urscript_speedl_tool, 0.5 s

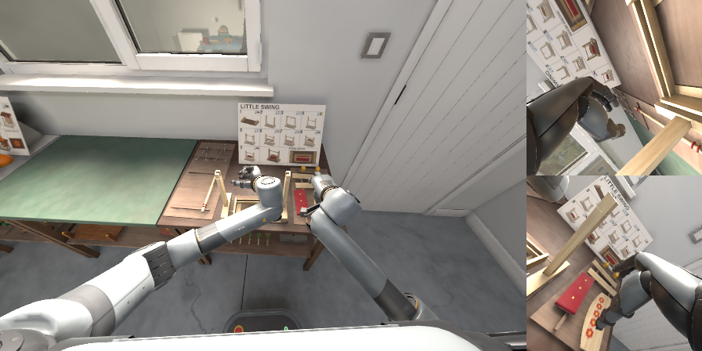R 195 523 384, 16 95 27, -7 -26 96, 94, tips 17 -8 123, 29 102 125, 6 102 125, -13 40 66. L -101 530 464, -88 35 33, -43 -28 -86, 36, tips 17 -21 123, 26 -73 125, 6 -73 124, -13 -40 67. Base. Camera 1417, 0 74 67, 100 0 0

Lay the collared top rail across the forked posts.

speedl(in_tool([0.000, 0.000, 0.000, 0.00, 0.00, 0.00]), a=5) # right
rq_move(7) # right
set_thumb([0.000, 0.000, 0.000]) # right
set_index([0.000, 0.000, 0.000]) # right
set_middle([0.000, 0.000, 0.000]) # right
set_ring([0.000, 0.000, 0.000]) # right
speedl(in_tool([-0.072, -0.036, 0.040, 0.69, 0.66, 0.61]), a=5) # left
rq_move(160) # left
set_thumb([0.000, 0.000, 0.000]) # left
set_index([0.000, 0.000, 0.000]) # left
set_middle([0.000, 0.000, 0.000]) # left
set_ring([0.000, 0.000, 0.000]) # left
set_base([0.000, 0.000, 0.000])
